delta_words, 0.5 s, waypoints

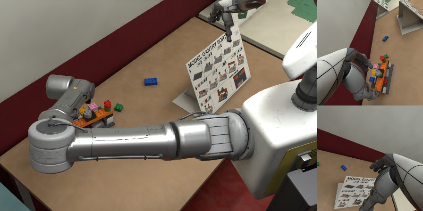R 277 805 1129, 0 100 0, -37 0 93, 104, tips 9 -10 133, 25 112 135, 7 113 135, -11 113 131. L -216 1038 930, -1 100 2, -18 2 -98, 59, tips 12 -13 134, 26 -88 135, 7 -88 135, -11 -44 71. Base. Camera 1306, 5 74 67, 100 -7 0

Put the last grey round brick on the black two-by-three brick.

R right 0 L right 2 up 36 near 60 tipnear 1 tipright 1 close 1t500500500i500500500m500500500r500500500 B500500500
